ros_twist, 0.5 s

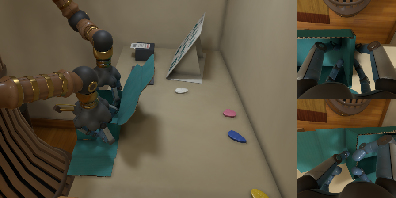R 450 -252 43, 2 31 -95, 73 65 23, 15, tips 0 0 179, 34 0 132, 0 34 132, -34 0 132. L 460 -23 30, 0 0 -100, -68 74 0, 53, tips 0 40 179, 39 0 178, -6 -33 178, -40 0 179. Base. Camera 602 -1043 689, 4 85 -53, 100 -2 3

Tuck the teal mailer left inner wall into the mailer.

right_twist: {linear: {x: 0.000, y: 0.001, z: 0.000}, angular: {x: 0.00, y: 0.00, z: 0.00}}
right_gripper: {position: 0.015}
right_thumb: {thumb_x: 0.000, thumb_y: 0.000, thumb_z: 0.000}
right_index: {index_x: 0.000, index_y: 0.000, index_z: 0.000}
right_middle: {middle_x: 0.000, middle_y: -0.002, middle_z: 0.001}
right_ring: {ring_x: 0.000, ring_y: 0.000, ring_z: 0.000}
left_twist: {linear: {x: -0.001, y: 0.000, z: -0.001}, angular: {x: 0.00, y: 0.00, z: 0.00}}
left_gripper: {position: 0.063}
left_thumb: {thumb_x: 0.000, thumb_y: -0.004, thumb_z: 0.000}
left_index: {index_x: 0.003, index_y: -0.001, index_z: 0.001}
left_middle: {middle_x: 0.012, middle_y: -0.013, middle_z: 0.002}
left_ring: {ring_x: 0.004, ring_y: 0.000, ring_z: 0.000}
cmd_vel: {linear: {x: 0.000, y: 0.000}, angular: {z: 0.000}}
